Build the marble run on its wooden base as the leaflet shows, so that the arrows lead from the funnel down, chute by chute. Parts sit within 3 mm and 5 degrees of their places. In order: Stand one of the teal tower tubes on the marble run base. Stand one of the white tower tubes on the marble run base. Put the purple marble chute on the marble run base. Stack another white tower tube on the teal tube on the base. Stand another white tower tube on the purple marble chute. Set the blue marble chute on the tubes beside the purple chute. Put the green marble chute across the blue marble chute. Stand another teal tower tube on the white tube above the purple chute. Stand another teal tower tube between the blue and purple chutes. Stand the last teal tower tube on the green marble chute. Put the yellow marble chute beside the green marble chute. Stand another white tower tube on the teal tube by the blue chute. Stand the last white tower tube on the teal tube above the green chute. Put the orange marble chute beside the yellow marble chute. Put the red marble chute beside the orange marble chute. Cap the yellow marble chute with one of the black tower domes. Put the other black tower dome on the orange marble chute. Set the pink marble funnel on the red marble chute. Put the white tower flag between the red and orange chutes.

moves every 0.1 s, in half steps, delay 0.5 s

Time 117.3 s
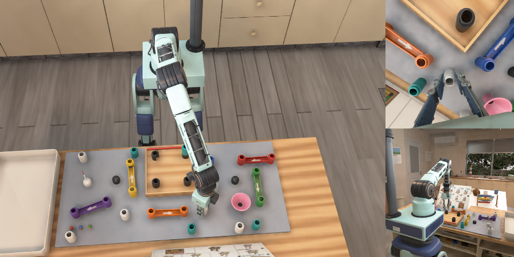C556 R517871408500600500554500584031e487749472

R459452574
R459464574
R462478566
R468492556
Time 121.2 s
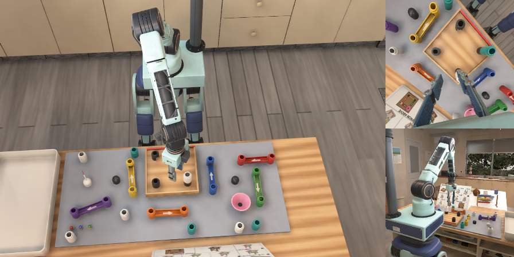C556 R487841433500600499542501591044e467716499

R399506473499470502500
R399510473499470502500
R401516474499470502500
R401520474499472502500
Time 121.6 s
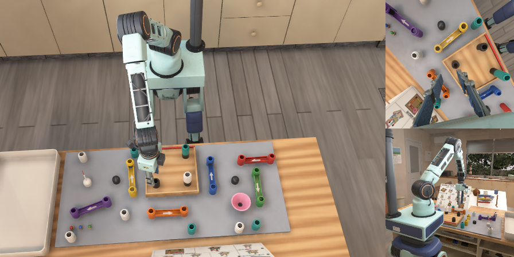C556 R465839427501600500522500597044e455719498

R404526474500472500500
R405532475499472502500
R414542480499476502500
R429546482499480502500
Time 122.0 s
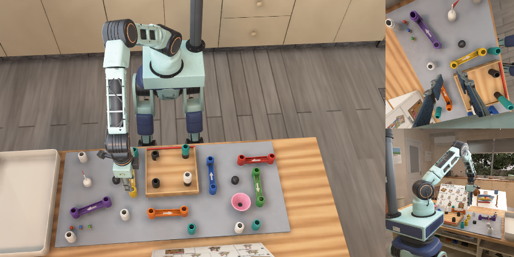C556 R443840421501600500499500600044e443725496

R447548486499484502500
R469546490499488502500
R484538495499492502500
R495530497
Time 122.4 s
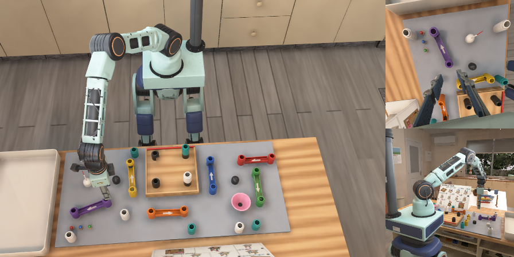C556 R422845415501600501477500597044e432737493

R498516499
hold
hold
hold
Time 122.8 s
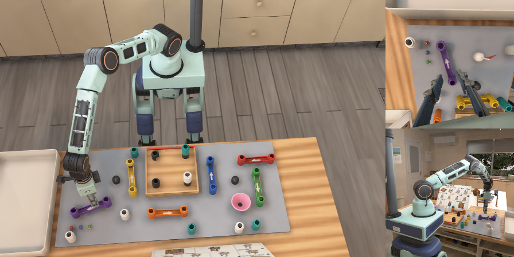C556 R410856412501600501465499594044e426748489

hold
R504528498
R505554496
R504560498
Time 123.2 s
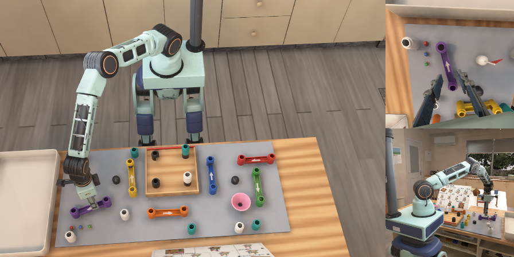C556 R409860411500600501464500593044e426751488

R502546501
R500526500
R500510500
hold
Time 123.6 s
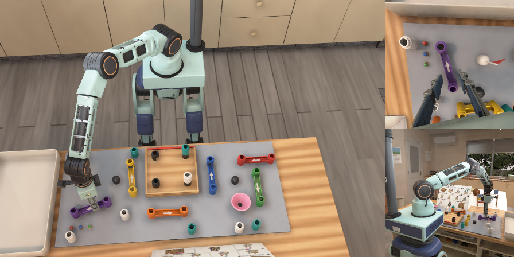C556 R410864411500600501464500593044e426752488

hold
hold
hold
R500500500500498500460
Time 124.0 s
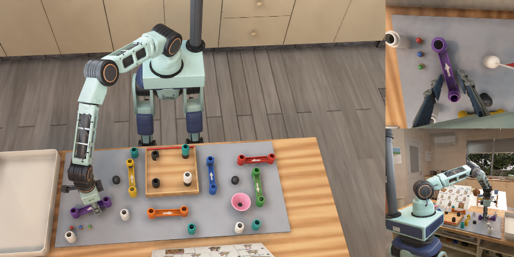C556 R410872411500600501464500593044e425758485

R500500500500498500460
R500500500500500500460
R500500500500502500464
hold
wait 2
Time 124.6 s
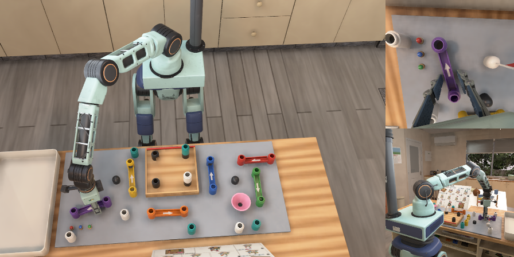C556 R410872411500600500463500593043e425758485

hold
R502486501500504500500
R503460502500512500500
R519440512500528500500
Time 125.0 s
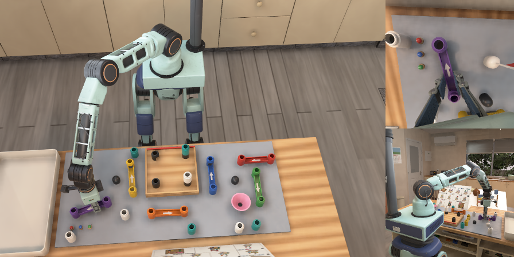C556 R410872411500600500464500593023e425758485

R542434523500548500500
R562442533500562500500e534420525
R574450541501570498500
R578462545501574498500
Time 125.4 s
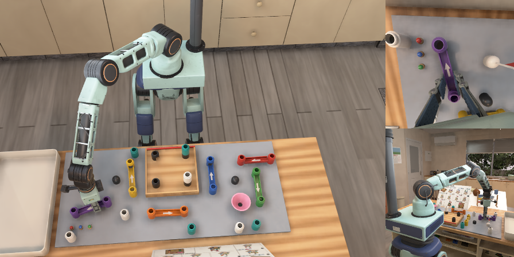C556 R410871411500600500465500594023e426757486

R580470545501576498500
R580476545501576498500
R577482543503574499500
R579486544502574497500
